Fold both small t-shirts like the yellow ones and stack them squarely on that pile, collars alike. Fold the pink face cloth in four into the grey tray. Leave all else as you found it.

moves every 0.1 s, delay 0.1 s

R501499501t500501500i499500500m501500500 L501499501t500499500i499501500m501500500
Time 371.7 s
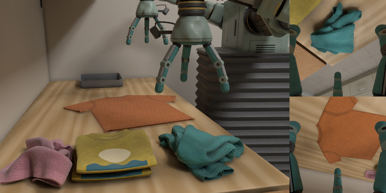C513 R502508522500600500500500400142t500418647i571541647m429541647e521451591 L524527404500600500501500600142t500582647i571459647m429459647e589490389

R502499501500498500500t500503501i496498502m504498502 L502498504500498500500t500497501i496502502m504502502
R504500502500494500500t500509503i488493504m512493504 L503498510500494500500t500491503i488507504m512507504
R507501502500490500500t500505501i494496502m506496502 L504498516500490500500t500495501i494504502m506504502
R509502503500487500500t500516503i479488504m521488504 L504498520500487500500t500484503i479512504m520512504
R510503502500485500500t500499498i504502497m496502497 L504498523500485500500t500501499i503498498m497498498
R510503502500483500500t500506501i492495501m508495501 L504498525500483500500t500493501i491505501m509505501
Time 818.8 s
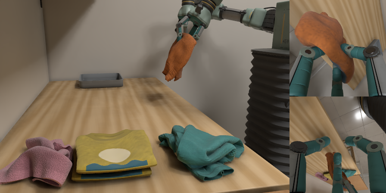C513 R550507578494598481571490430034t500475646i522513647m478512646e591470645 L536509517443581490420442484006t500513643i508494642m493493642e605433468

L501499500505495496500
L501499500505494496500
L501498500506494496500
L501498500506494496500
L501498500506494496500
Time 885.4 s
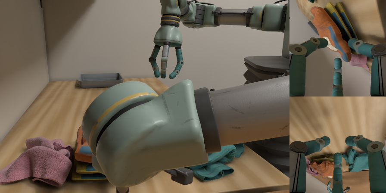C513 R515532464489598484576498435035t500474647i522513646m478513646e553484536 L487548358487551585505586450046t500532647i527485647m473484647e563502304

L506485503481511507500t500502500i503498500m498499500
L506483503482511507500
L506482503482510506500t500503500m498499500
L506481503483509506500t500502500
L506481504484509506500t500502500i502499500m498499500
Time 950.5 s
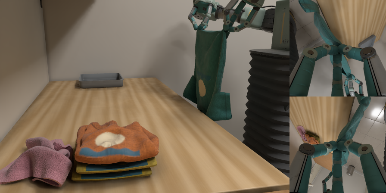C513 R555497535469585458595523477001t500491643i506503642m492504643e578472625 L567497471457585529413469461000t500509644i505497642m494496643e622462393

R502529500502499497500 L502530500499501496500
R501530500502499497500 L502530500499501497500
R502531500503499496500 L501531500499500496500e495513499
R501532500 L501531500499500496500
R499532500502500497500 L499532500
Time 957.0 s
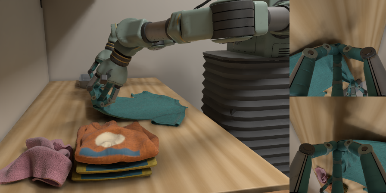C513 R450552518462587468592532477000t500491643i506503642m492504643e516509593 L462552454453587517415462463000t500509644i505497641m494496643e547492403

hold
hold
hold
hold
hold
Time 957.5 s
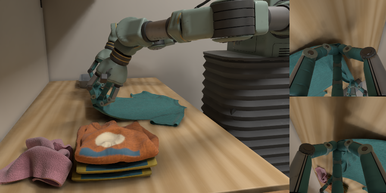C513 R450551518461587468592532477001t500491643i506503642m492504643e515509593 L462552454453587517416461463000t500509644i505497641m494496643e547492403

hold
hold
hold
hold
hold
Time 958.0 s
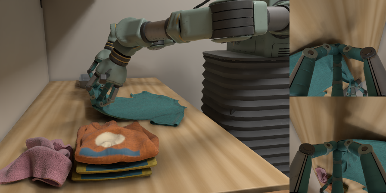C513 R450552518461587468592532477001t500491643i506503642m492504643e515509593 L461552454453587517416461463000t500509644i505497641m494496643e546492403

hold
R501499500
R500502500499500498500 L500502500501500499500
R498505500499499496500 L499505499503501497500
R497509501498499494500 L497509498504501495500
R495511501497498493500 L495511497505502494500
R494514501497498492500 L494513497506502494500
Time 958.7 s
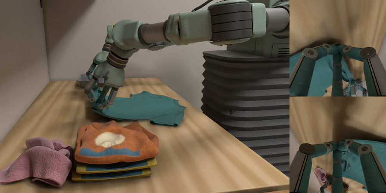C513 R449554518466588466593527477001t500491643i506503642m492504643e515510592 L461554454457588520414466463000t500509644i505497641m494496643e546493404

R493515501497497491500 L494515497506502493500
R494515501497498491500 L495515497506502493500
R494514500497498491500 L495514498506502493500
R495512501497498493500 L496512498506502494500
R496509500498498494500 L497509499505502496500
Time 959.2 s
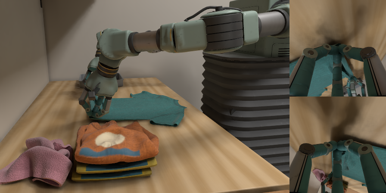C513 R446561518479590461597514479001t500491643i506503642m492504643e514512587 L458561453467590529410479463000t500509644i504497641m494496643e543498408

R498506501 L499505499
L501502500501500499500
hold
hold
hold
hold
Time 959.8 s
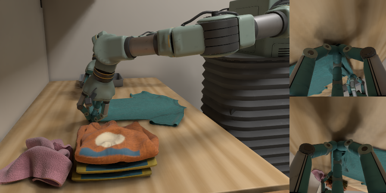C513 R446563518483590460598510481000t500491643i506503642m492504643e514513583 L457563453470590533409483463000t500509644i504497641m494496643e542500411

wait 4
L501498500t500481488i480512484
Lm522514482
Rt500516490i479489484m522488484 L501498500500500499500t500482489i481511485m521513483
Rt500512493i484492489m517491489 Lt500487493i487508491m515510489
R502498501t500510495i487493492m515492492 Lt500499499i500501500m502502499
Rt500506497i492496495m510495495 L501499499t500507502i509495504m492496503
Rt500497501i502502501m500501501 Lt500509502i512493505m489495504
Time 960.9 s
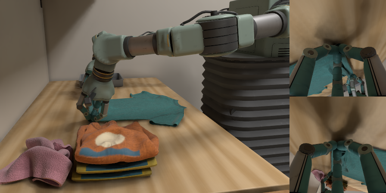C513 R446563519483590460598510480001t500490644i507502643m492504643e514513583 L457563453471590533408484463003t500512645i507496643m493495643e541500411

R501498501t500491502i510507503m492506503 Lt500511502i514492504m486493504
R501498501499501500500t500491502i510508503m491506503 Lt500506501i508496502m492496502
R499498501t500490502i511508503m490507503 L500498499499500501500t500503500
R498498501500501501500t500495501i506504501m494504501 L498498498t500502500i502499500m499499500
R493498501501500502500 L494498496498499502500t500501500
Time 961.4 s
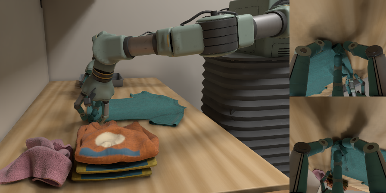C513 R445563519483590459597510480024t500479646i517510646m483510647e514513584 L457563452470590532409483463027t500521646i519489647m481489647e541500411

R489498501501500503500t500498500i502501500m498501500 L490498494498499502500t500502500m499499500
R484498502501501503500 L487498492498499503500
R483497503501501503500t500498500i502501500m498501500 L485497491498499503500t500502500i501499500m498499500
R484497503501501504500 L487497492498499503500
R487496503501501504500 L489496493497499503500
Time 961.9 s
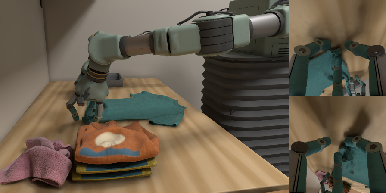C513 R439563520479590461597513479031t500476647i520512646m480512647e513512580 L451563449467590530410479463031t500524646i520488647m480488647e540500414

R493493502502501504500 L494493495497499503500
R498489501503501504500 L498490498496499502500
R502484502504501503500 L502484499495499502500
R503479502504501503500 L504479500495499501500
R504476502504501502500 L505475500495499501500
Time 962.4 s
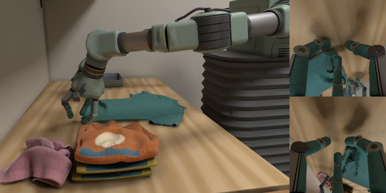C513 R436560521474590464596519478032t500476647i521512646m479512647e512510579 L449560447464590524411474463032t500524647i521488647m479488647e539498416

R505474502504501502500 L506475501495499499500
R508475503505501500500 L509475501495499498500
R512476504506501498500 L513476502495500496500
R517476504506500497500 L517475504495500495500
R522475504506500497500 L521475504495500495500
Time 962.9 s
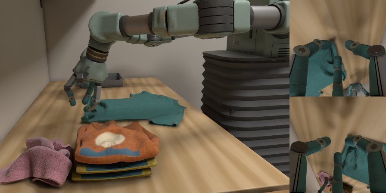C513 R439550522473592471595521478032t500476647i521512646m479512647e511504581 L452550447465592517411473464032t500524647i521488647m479488647e539490414

R526474504506500497500 L525475506496499495500
R529474505506501497500 L528475507496499495500
R531474505506500497500 L531474507496500495500
R531476505506500497500 L531475507496500495500
R523482504 L523482505497500496500
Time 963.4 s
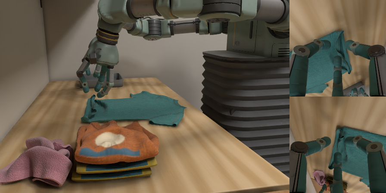C513 R450540524477595479596519480032t500476647i521512646m479512647e511497586 L463540449472595511409477465032t500524647i521488647m479488647e542480410

hold
hold
hold
hold
hold
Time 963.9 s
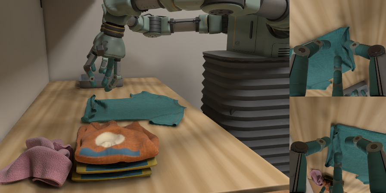C513 R454537524478596482596518480032t500476647i521512646m479512647e512494588 L467537450474596509409479465032t500524647i521488647m479488647e543476409

hold
L502498500
R501498500 L502497501
R501498500
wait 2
B500500499
B501500489
